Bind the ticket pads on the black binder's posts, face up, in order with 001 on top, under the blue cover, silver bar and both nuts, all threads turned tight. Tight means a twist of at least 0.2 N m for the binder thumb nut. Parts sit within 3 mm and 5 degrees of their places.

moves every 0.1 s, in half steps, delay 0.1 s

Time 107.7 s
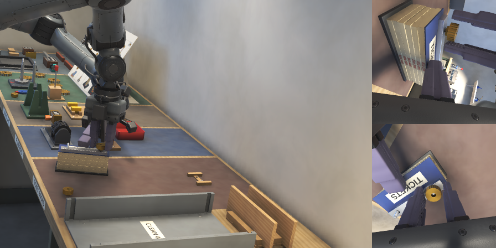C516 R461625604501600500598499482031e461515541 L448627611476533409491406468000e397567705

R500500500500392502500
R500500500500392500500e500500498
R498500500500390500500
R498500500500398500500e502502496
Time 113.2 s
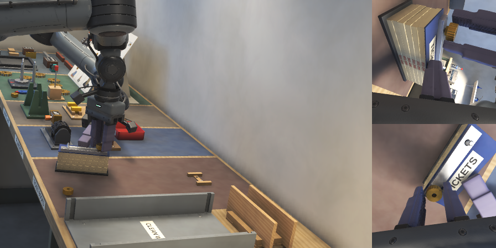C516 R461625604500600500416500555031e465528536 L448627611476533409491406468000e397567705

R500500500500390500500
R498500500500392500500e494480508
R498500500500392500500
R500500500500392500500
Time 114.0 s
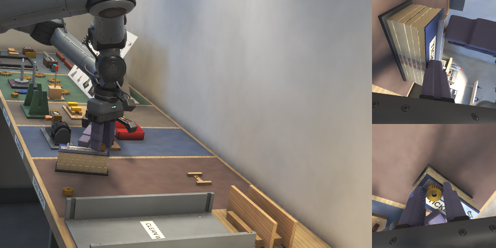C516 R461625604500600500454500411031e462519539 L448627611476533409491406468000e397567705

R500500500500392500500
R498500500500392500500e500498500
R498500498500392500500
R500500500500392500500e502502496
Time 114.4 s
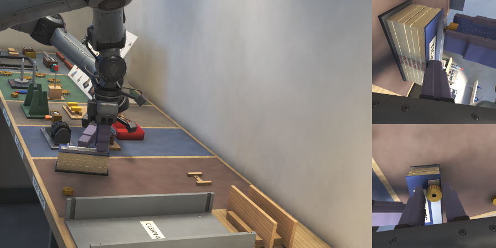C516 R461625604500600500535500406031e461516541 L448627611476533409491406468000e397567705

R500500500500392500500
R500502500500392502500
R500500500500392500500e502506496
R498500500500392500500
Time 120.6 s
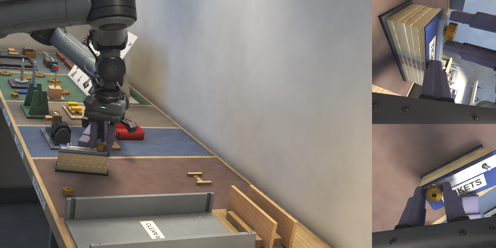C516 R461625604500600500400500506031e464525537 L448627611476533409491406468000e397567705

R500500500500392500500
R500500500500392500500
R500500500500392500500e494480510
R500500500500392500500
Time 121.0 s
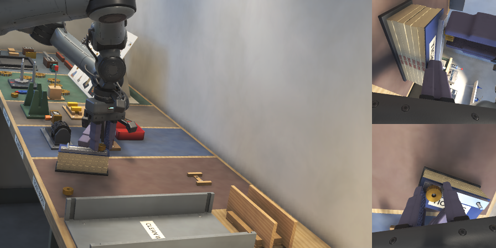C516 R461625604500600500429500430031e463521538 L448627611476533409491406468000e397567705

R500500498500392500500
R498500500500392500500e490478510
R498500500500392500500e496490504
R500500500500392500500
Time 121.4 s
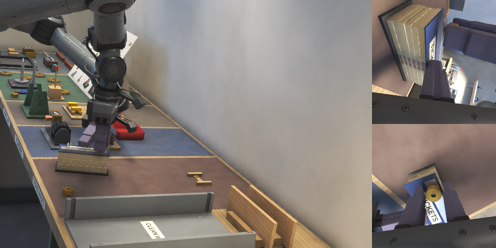C516 R461625604500600500504500400031e461516540 L448627611476533409491406468000e397567705

R500500500500392500500
R500500500500392500500e502506496
R498500500500392500500
R498502500500392500500e500498498
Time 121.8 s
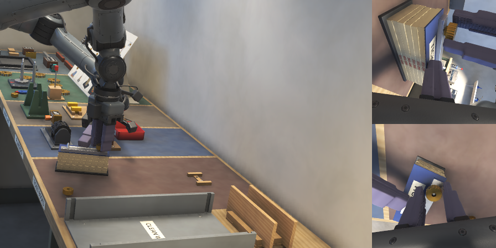C516 R461625604500600500576500436031e461516540 L448627611476533409491406468000e397567705

R500500500500392500500e502504496
R500500500500390500500
R500500500500392500500e502502498
R498500500500392500500
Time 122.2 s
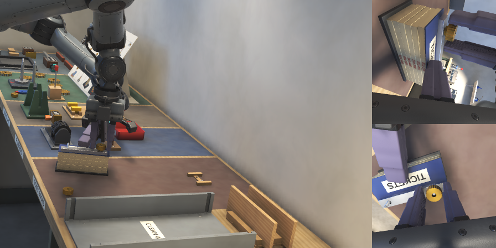C516 R461625604500600500597500524031e462516540 L448627611476533409491406468000e397567705

R500502498500392500500
R500500500500398500500e502506496
R498500500500410502500
R500500500500436500500
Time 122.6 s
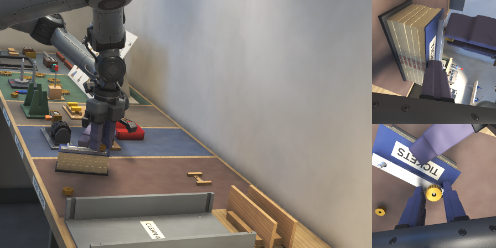C516 R461625604500600500558500581031e461516540 L448627611476533409491406468000e397567705

R500500500500472500500
hold
R500500500500500500500
R500500500
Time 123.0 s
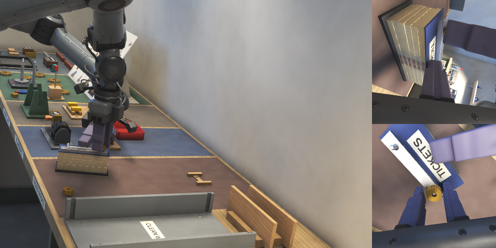C516 R461625604500600500532500595031e461516540 L448627611476533409491406468000e397567705

R500500500500500500469
hold
hold
hold
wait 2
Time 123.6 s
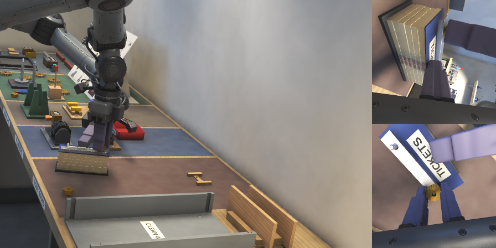C516 R461625604500600500532500595023e461516540 L448627611476533409491406468000e397567705

R498500500500524500500
R498500500500570500500
R498500500500600500500
R498500500500608500500
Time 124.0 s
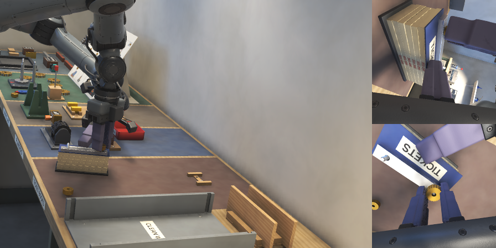C516 R461625604500600500563500578023e462518540 L448627611476533409491406468000e397567705

R498500500500608500500
R500500500500608500500e506516492
R500500500500608500500
R500500500500608500500
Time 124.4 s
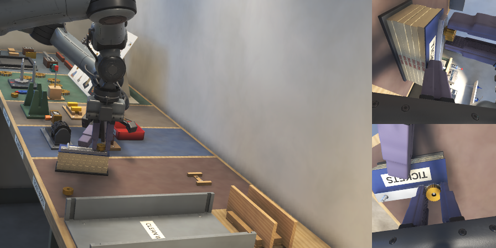C516 R461625604500600500600500506023e464522538 L448627611476533409491406468000e397567705

R500500500500608500500
R500500500500608500500e504516492
R500500500500608500500
R500500500500608500500
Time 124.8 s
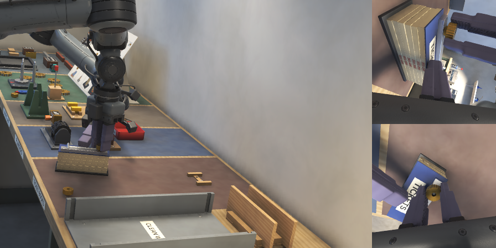C516 R461625604500600500572500431023e465527536 L448627611476533409491406468000e397567705

R500500500500608500500e502510498
R500500500500610500500e498490504
R500500500500610500500
R500500500500608500500e502508496
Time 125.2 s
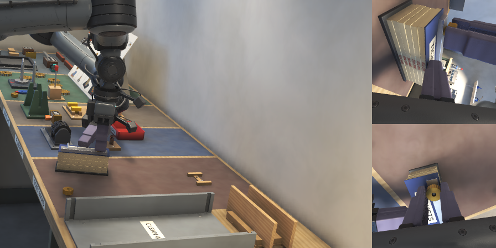C516 R461625604500600500497500400023e465528536 L448627611476533409491406468000e397567705

R500500500500608500500e498494502
R500500500500608500500e498492502
R500500498500608500500
R500500498500608500500e500502500
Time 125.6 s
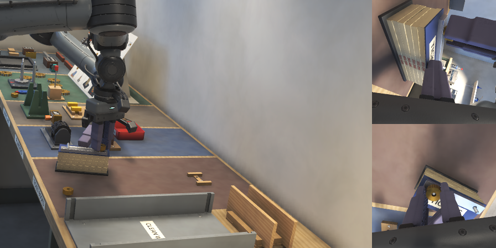C516 R461625604500600500424500435023e465528536 L448627611476533409491406468000e397567705

R500500498498608500500e498488506
R500500498498608500500
R500500498500608500500e502512496
R500500498500608500500e498496500
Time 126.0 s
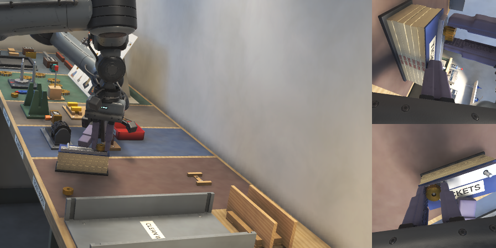C516 R461625604500600500401500512023e465529536 L448627611476533409491406468000e397567705

R500500498500602500500e498492502
R498500498500592500500
R498500498500566500500e500504502
R498500498500528502500
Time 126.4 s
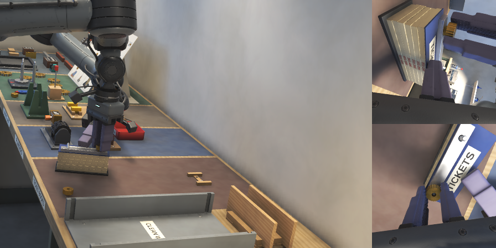C516 R461625604500600500434500576023e465529535 L448627611476533409491406468000e397567705

hold
hold
R500500500500500500510
R500500500500500500508
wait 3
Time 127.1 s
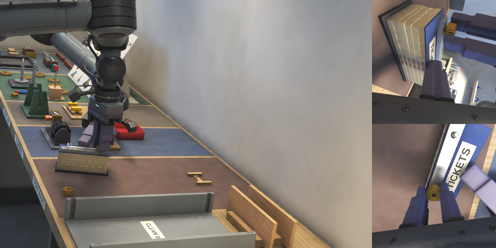C516 R461625604500600500440500580023e465529535 L448627611476533409491406468000e397567705

hold
R498500500500476500500
R498500500500432500500
R498502500500400500500e496484508
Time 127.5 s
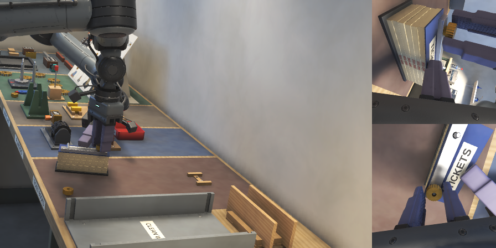C516 R461625604500600500434500575031e465529535 L448627611476533409491406468000e397567705

R500500500500392500500
R500500500500392500500
R500500500500392500500e494480508
R500500498500392500500
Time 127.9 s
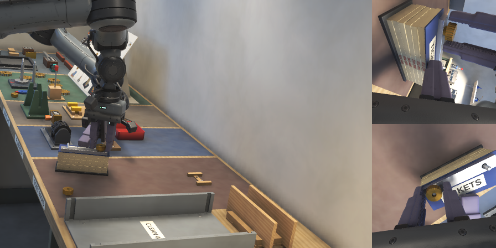C516 R461625604500600500400500505031e464526537 L448627611476533409491406468000e397567705

R500500500500392500500
R498500500500392500500e494478510
R498500500500392500500
R500500500500392500500
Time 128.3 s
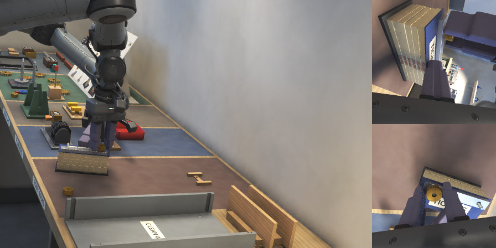C516 R461625604500600500429500430031e463521539 L448627611476533409491406468000e397567705

R500500500500392500500e492478508
R500498500502392500500
R500500500500392500500e498494502
R500502498500392500500
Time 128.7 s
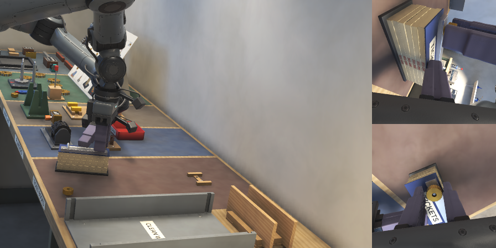C516 R461625604500600500514500401031e462517540 L448627611476533409491406468000e397567705

R498500500500392500500
R498500500500392500500e502504496
R498500500500392500500
R500500500500392500500e500500498
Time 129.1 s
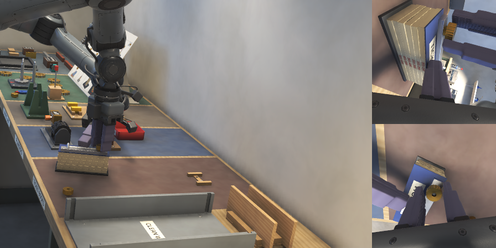C516 R461625604500600500577500436031e461516541 L448627611476533409491406468000e397567705

R500500500500392500500e502504496
R500502500500392500500
R500500500500392500500e500500498
R500500500500392500500
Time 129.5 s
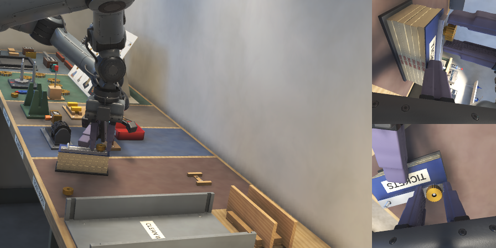C516 R461625604500600500599500513031e461516541 L448627611476533409491406468000e397567705

R498500500500392500500e498494502
R498500500500392500500e504506496
R500500500500390502500
R500500500500404500500
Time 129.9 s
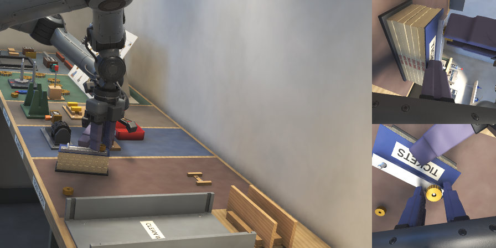C516 R461625604500600500557500582031e462517540 L448627611476533409491406468000e397567705

R500500500500430500500
R498502498500456500500
R500500498500482500500
hold
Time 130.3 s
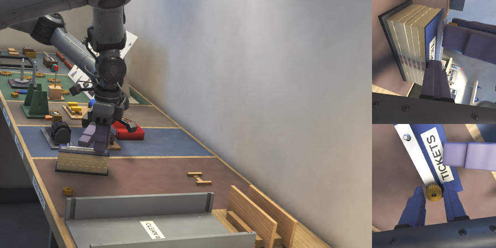C516 R461625604500600500504500600031e461515541 L448627611476533409491406468000e397567705

R500500502500500500500
hold
R498500500500500500469
hold
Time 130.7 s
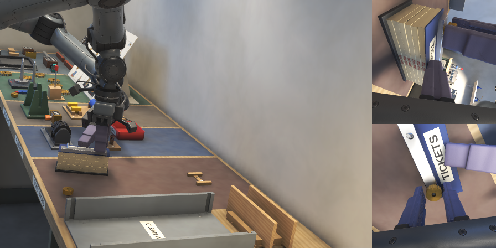C516 R461625604500600500503500600031e461515541 L448627611476533409491406468000e397567705

hold
hold
hold
hold
R500500500500526500500
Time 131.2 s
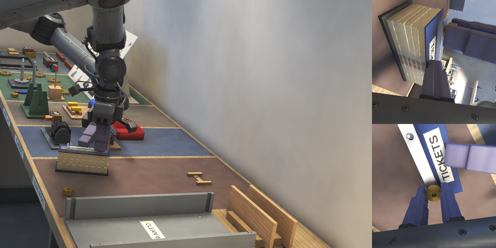C516 R461625604500600500503500600023e461515541 L448627611476533409491406468000e397567705

R500500500500570500500
R500500500500598500500
R500500500500606500500
R500500500500608500500e506516492
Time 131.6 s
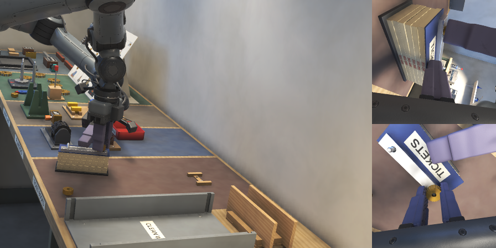C516 R461625604500600500546500589023e462518540 L448627611476533409491406468000e397567705

R500500500500608500500
R500500500500608500500
R500500500500610500500
R500500500500608500500e504516494
